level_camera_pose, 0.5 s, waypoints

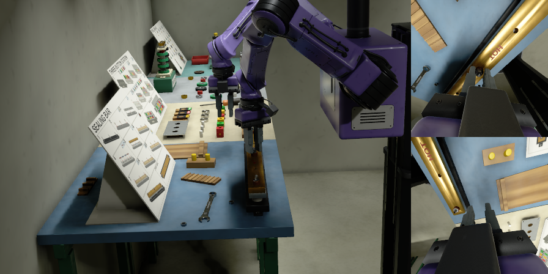R 33 509 1793, 0 100 0, -99 0 13, 26. L 108 565 1593, 0 100 0, 91 0 42, 20. Base. Camera 655, -2 31 95, 100 6 0
R508627698500600500401500513026 L527641648500600500591500542020 B500500500

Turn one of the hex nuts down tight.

L527641648500600500501500600020
